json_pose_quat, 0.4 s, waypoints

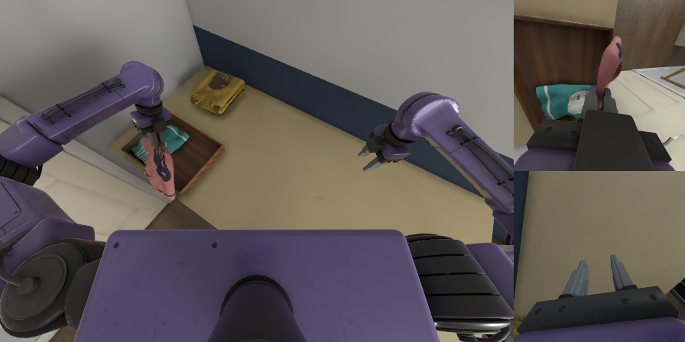R 365 -354 997, 0 0 -100, -100 -6 0, 41. L 440 340 985, -29 24 -93, -71 60 38, 13. Base. Head 0 66. Camera 110 0 1485, 41 0 -91, 0 -100 0
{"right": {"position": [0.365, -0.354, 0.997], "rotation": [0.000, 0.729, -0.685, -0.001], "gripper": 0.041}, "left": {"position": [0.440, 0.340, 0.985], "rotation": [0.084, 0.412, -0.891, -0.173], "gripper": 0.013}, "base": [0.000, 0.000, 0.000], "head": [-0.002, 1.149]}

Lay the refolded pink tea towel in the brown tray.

{"left": {"position": [0.516, 0.280, 0.882], "rotation": [0.081, 0.413, -0.891, -0.171], "gripper": 0.006}}
